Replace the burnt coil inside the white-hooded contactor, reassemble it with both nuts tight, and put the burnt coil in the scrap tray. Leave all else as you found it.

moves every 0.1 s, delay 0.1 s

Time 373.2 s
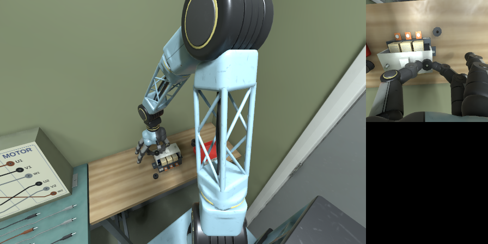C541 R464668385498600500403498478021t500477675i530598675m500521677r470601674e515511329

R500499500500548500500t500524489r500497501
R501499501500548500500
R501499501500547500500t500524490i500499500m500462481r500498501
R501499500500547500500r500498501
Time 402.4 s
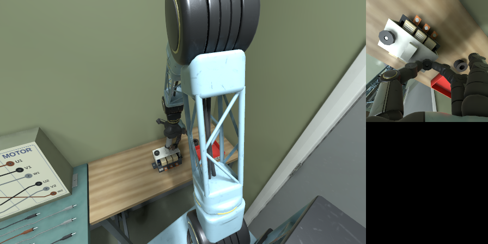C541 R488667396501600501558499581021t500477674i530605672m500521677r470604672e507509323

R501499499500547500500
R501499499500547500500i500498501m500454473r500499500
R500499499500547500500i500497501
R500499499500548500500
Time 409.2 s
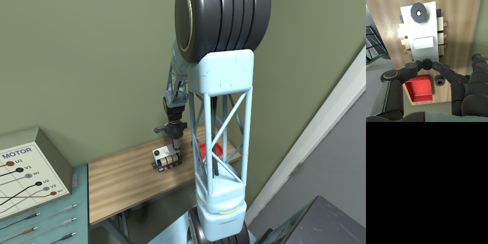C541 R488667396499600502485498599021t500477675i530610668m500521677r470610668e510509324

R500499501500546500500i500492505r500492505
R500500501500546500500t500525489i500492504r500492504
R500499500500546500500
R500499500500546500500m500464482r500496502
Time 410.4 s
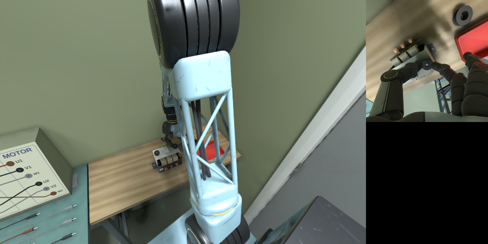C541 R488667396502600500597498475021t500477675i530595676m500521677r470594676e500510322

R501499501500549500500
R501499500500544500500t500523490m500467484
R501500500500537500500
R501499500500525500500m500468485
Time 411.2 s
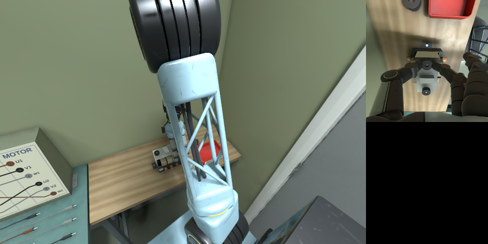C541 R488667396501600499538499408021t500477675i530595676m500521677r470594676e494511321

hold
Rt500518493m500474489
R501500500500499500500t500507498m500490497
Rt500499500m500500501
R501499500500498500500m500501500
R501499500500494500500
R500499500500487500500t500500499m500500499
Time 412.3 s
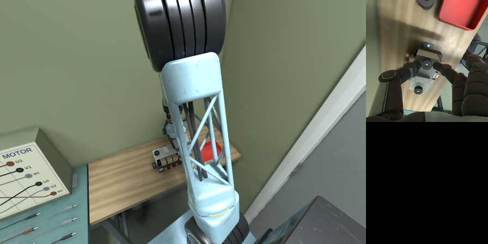C541 R488667396501600499567498425030t500472675i530596675m500526677r470596675e496510321

R499497499500451499500t500498500i500516490r500516489
R500498499500452500500i500513490r500511491
R501498500500453500500i500511491r500505496
R501499500500453500500r500506495
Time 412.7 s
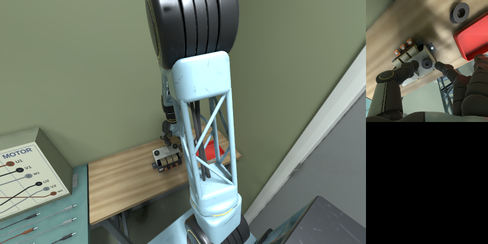C541 R488666396502600500599498485039t500468675i530617663m500530678r470616664e500509321

R499500500500453500500
R500500499500453500500r500505496
R500500500500453500500i500501499r500505496
R500500500500453500500r500505496
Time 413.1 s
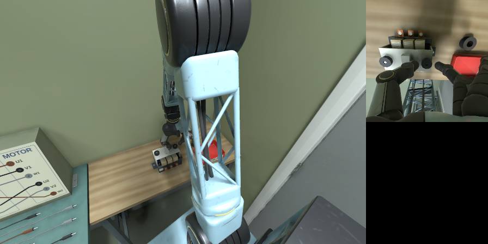C541 R488666396502600501587498549039t500468675i530624658m500530678r470620661e504509321

R500501500500454500500
R500502500500455500500
R501502500500455499500
R501503500500455499500
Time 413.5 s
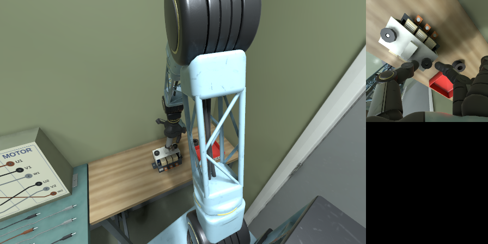C541 R488666396501600502540498591039t500468675i530624657m500530678r470624657e507509322

R500502500500455500500
R500501499500455500500
R500500500500455500500
R500500500500455500500
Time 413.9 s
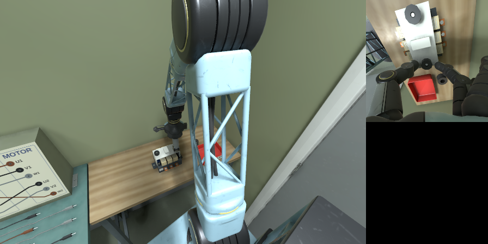C541 R488667396500600502478498598039t500468675i530625657m500530678r470625657e510509323

R500500500500455500500
R501500500500456500500
R501500500500460500500
R500501500500468500500
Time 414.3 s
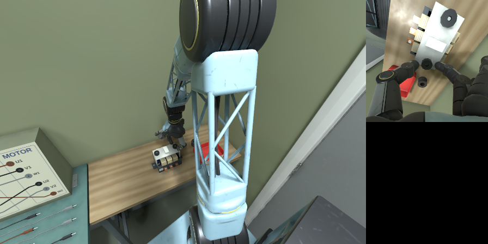C541 R488667396499600501425498566039t500468675i530625657m500530678r470625657e513509324

R500501500500478500500
R500501500500487500500
hold
R500500500
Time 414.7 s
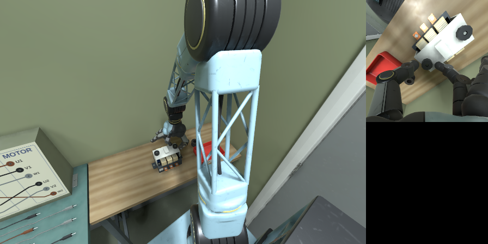C541 R488667396498600501407498536039t500468675i530625657m500530678r470625657e515509325

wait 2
Rm500499500
Rt500503500m500496500
R499500499500501499500t500507500m500495500
Rt500506501m500495500
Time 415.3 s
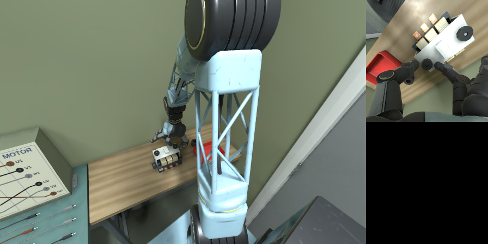C541 R488667396498600501407498536035t500469675i530625657m500528678r470625657e515509326

Rm500495500
R501500500500503500500t500504500m500495500
R501500500500514500500t500505499i500499501m500493498r500499501
R500500500500527500500t500517494i500495504m500475490r500495504
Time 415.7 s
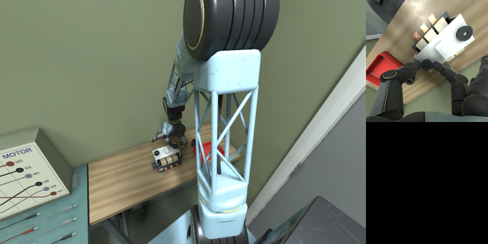C541 R488667396499600501408499539025t500474676i530625657m500523678r470625657e514509325

R500500500500538501500t500526488i500493506m500460479r500493506
R500500500500544501500t500524489i500492506m500463481r500493506
R500499500500546500500t500522491i500492506m500466484r500492506
R500499500500546500500t500520492i500492506m500468485r500492506e495500497
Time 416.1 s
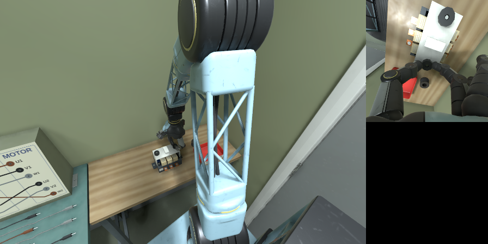C541 R488667396499600501441498581021t500477675i530617663m500521678r470618663e512509325

R500499500500545500500t500519492i500492505m500469486r500492506
R500499500500545500500t500518493i500492505m500470487r500492505
R500499500500545500500i500492505m500471487r500492505
R500499500500546500500i500492505
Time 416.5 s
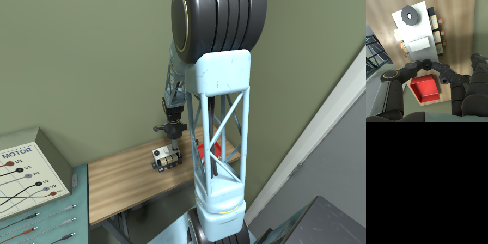C541 R488667396500600502500498600021t500477675i530607669m500521678r470607670e509509324

R500499500500546500500i500492504m500472488r500494503
R500499500500547500500t500517493i500491504
R500499500500547500500i500493503r500496502
R500499500500547500500t500517494r500495502
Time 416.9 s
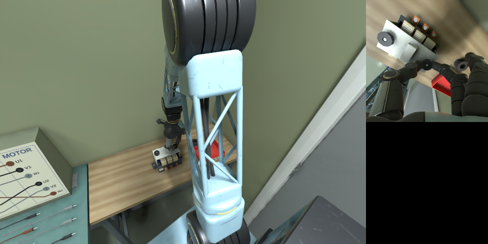C541 R488667396502600501561498579021t500477675i530597675m500521678r470601674e506509323

R500499500500547500500
R500499499500547500500
R500499499500548500500m500473488r500497501
R500499499501548500500t500517494m500474489
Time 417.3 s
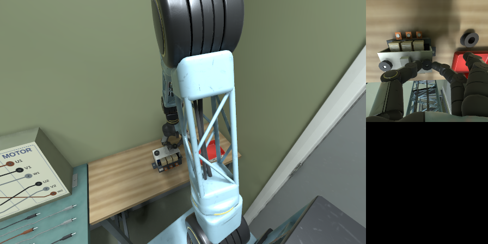C541 R488667396502600500597498525021t500477675i530595676m500521678r470596676e502510322

R500499499501549500500t500516494
R500499499500549501500m500475490
R500499500500549501500
R500499500500549500500t500515494m500476490
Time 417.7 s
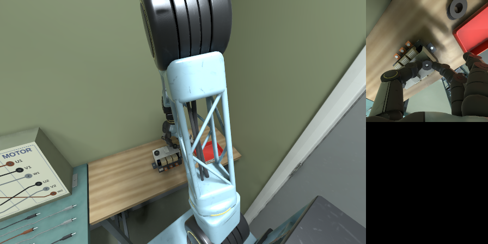C541 R488667396502600499591498459022t500476676i530595676m500521678r470594676e498510322

R500499499500546500500e493501498
R500499499500540500500
R500499500500531500500
R499499500500520500500
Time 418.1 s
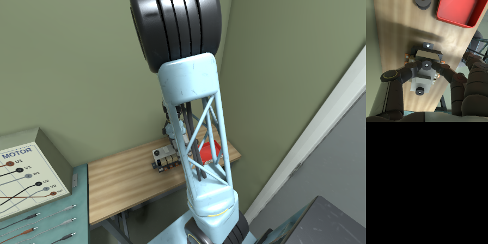C541 R488667396501600498551498414022t500476676i530595676m500521678r470594676e494511321

R500499500500511500500
Rt500516494m500475489
R500499500500501500500
hold
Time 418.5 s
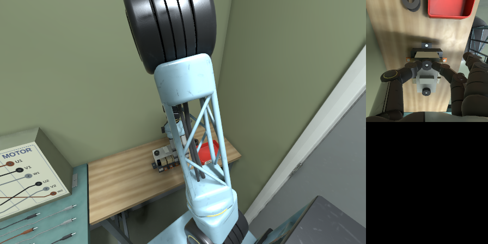C541 R488667396501600498538498407022t500476675i530595676m500521678r470594676e493511321

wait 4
R500498500
hold
hold
Rt500513495m500479492
Rt500505498m500492497
R500498500500499500500t500499500m500501500
R500498500500498500500
R500498500500495500500t500499500
R500498499500488500500t500499500m500500499
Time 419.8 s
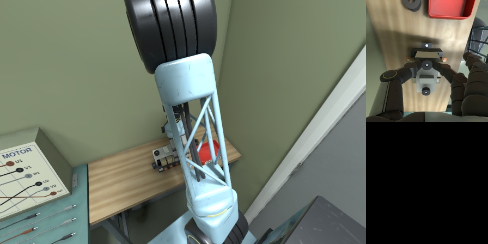C541 R488667396501600498539498408025t500475676i530595676m500523678r470594676e493511321

R500498499500473500500t500497500i500502499m500502500r500502499
R500498500500459500500t500493500i500510495m500506500r500510495
R500498500500452500500t500493500i500519489r500517491
R499498500500450500500t500496500i500518490r500517490
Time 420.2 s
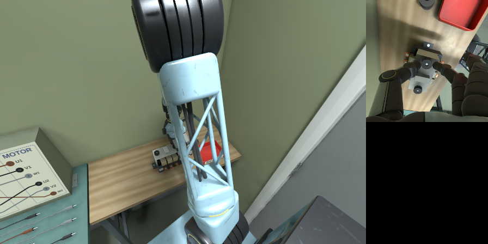C541 R488666396502600498568498426030t500472676i530597675m500525678r470597675e495510321

R500498499500450500500t500499500i500514491r500516490
R500498500500451500500i500510493r500513491
R500498500500452500500i500509493r500510492
R500499500500453500500i500507494
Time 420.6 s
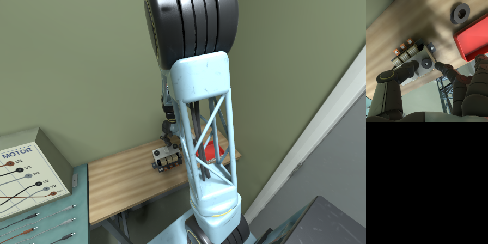C541 R488665396502600500599498487038t500468676i530617663m500529678r470619662e500509321

R500500500500453500500r500503497
R500500500500453500500i500502498r500503497
R500500500500453500500
R500500499500454500500
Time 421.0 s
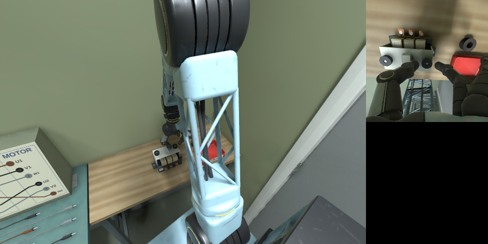C541 R488665396502600501586498551038t500468676i530624657m500529678r470621661e503509321

R500501500500454500500r500503497
R500502500500454499500
R500502500500455499500r500503497
R500502499500455500500r500503497
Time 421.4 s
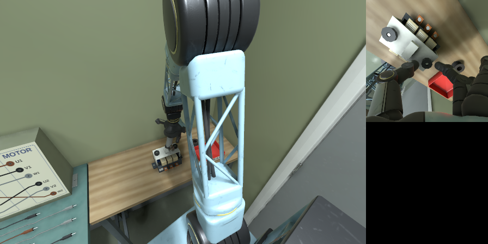C541 R488666396501600502538498593038t500468676i530624657m500529678r470619662e506509322

R501502500500454500500r500506495
R501502500500454500500
R500501500499454500500r500507493
R500500500499454500500r500503497
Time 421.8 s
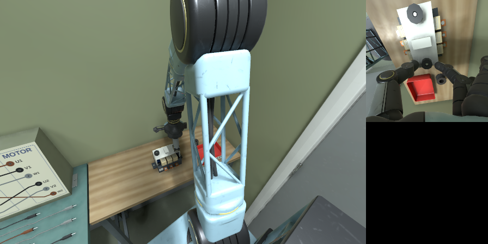C541 R488666396500600502475498597038t500468676i530624657m500529678r470622660e509509323

R501500500500455500500r500502498
R501500500500460500500
R500500500500466500500r500504496
R500501500500476500500
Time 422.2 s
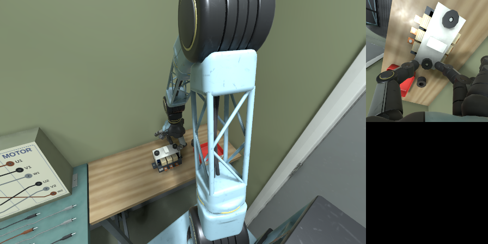C541 R488666396499600501424498564038t500468676i530624657m500529678r470622660e512509324

R500501500500485500500
R500501500r500503497
Rr500503497
hold
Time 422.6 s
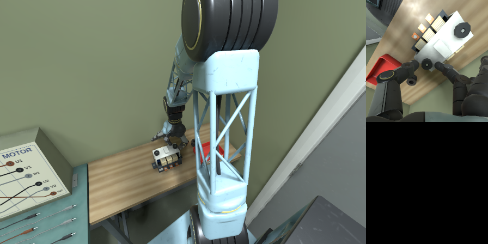C541 R488667396499600501410498544038t500468676i530624657m500529678r470621660e513509325

R500500500500500500500
Rr500503497
Rt500503500m500496500r500504496
Rt500505500m500495500
R501500499500501500500t500505500m500495500
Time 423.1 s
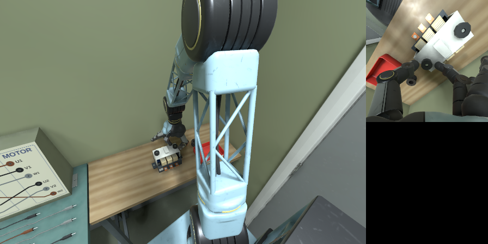C541 R488667396499600501410498544037t500468676i530624657m500529678r470620661e513509325

Rt500505500m500495500
Rt500505500m500495500
R500500500500501500500t500503499m500495498r500504496
R500500500500508500500t500513495i500496504m500478491r500502498
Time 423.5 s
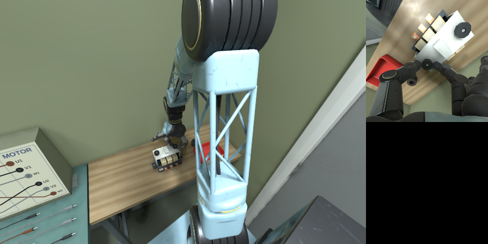C541 R488667396499600501410498544026t500474676i530624657m500524678r470620661e513509325

R500500500500521500500t500522490i500493506m500464482r500498502
R500499500500533500500t500526488i500493506m500460478r500495504
R500499500500541500500t500527487i500492506m500458476r500493505
R500499500500544500500t500529487i500492506m500455475r500493505
